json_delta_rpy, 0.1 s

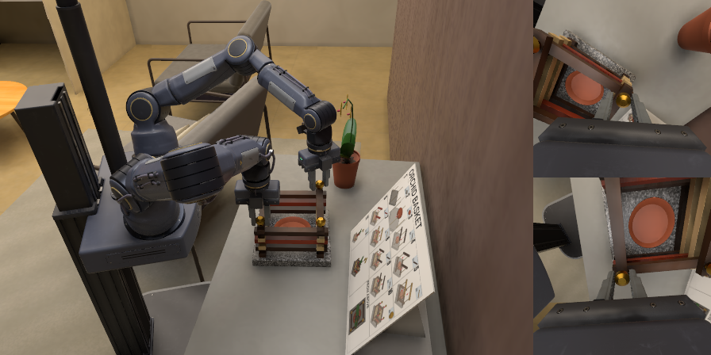R 338 -202 148, 0 0 -100, 97 -25 0, 25. L 530 -86 151, 0 0 -100, 97 25 0, 32. Base. Camera 255 -1082 937, 10 80 -59, 98 -17 -6

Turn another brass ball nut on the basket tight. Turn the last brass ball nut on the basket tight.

{"right": {"rotation": {"roll": -0.1, "pitch": -0.1, "yaw": 0.9}, "grip": 0.00}, "left": {"position": {"x": 0.1, "y": 0.5, "z": 0.1}, "rotation": {"roll": 0.0, "pitch": 0.0, "yaw": 0.9}, "grip": 0.02}}
